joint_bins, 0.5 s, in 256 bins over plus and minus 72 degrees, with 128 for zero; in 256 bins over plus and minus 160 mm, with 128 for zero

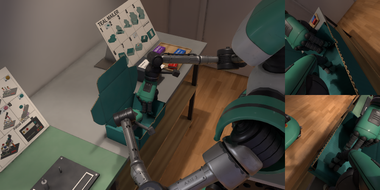R joints 53 34 -48 95 68 -87 -45, 486 -116 779, -1 -27 -96, 2 96 -27, 39, tips 15 22 124, 24 77 125, 6 76 125, -10 40 63, -21 40 57. L joints 52 36 -58 98 70 -56 -48, 508 31 758, 25 -3 -97, -4 100 -4, 58, tips 13 -11 124, 23 -83 125, 6 -85 125, -10 -40 64, -21 -39 58. Torso joints 203. Base. Camera 84 734 1635, 36 -68 -64, -89 -46 -1

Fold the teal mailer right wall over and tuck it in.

128 128 128 129 128 128 129 103 128 128 128 128 128 128 128 128 128 128 128 128 128 128 128 129 129 130 131 129 127 129 160 128 128 128 128 128 128 128 128 128 128 128 128 128 128 128 128 128 128 128
